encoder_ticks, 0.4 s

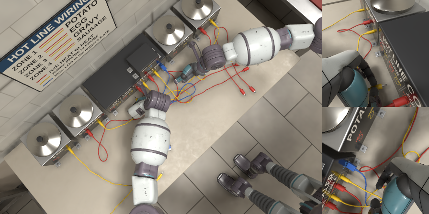R joints 85 42 -80 100 -106 59 -27, 741 -23 88, 21 87 -45, 5 -47 -88, 14, tips 24 34 133, 26 83 135, 9 54 93. L joints 94 36 -93 90 -128 83 -24, 814 163 42, 33 -34 -88, -7 -94 34, 0, tips 24 -44 133, 28 -69 136, 9 -56 77. Torso joints 500. Base. Camera 558 253 1260, 13 -12 -98, -73 -68 -2
3016,2527,1134,3181,846,2716,1744,14,24,34,133,26,83,135,9,54,93,3115,2460,994,3075,586,2990,1777,0,24,-44,133,28,-69,136,9,-56,77,500,0,0,2048

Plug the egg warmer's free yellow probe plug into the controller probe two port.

3016,2527,1134,3182,845,2716,1744,14,24,34,133,26,83,135,9,54,92,3114,2431,998,3019,582,2980,1775,0,25,-53,129,29,-60,131,9,-56,77,500,0,0,2048
